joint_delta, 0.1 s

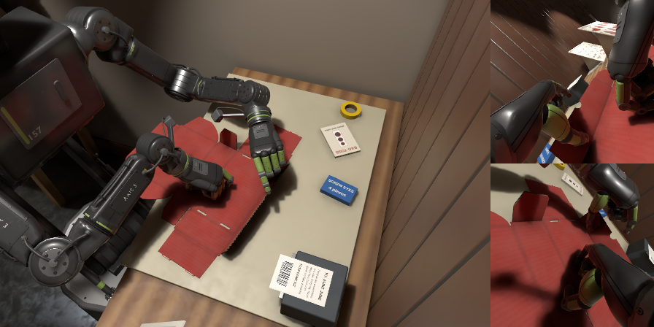R joints 59 3 -79 99 32 -82 54, 406 138 10, -3 -2 -100, 82 57 -4, 28, tips 16 17 107, 16 76 106, 6 44 74, -10 40 66, -21 39 59. L joints 17 29 -1 101 80 -56 -53, 540 202 75, 50 -38 -78, -45 66 -61, 57, tips 16 2 124, 15 -96 125, 6 -44 75, -10 -40 66, -22 -39 59. Torso joints 356. Base. Camera 809 -256 895, -34 47 -81, 84 54 -3

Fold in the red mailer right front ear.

R493496491482506501495507t500499500i498512507m500500500r500500500l500500500 L501505503499508495494492t499494500i500506500m500500500r500500500l500500500 B500500500
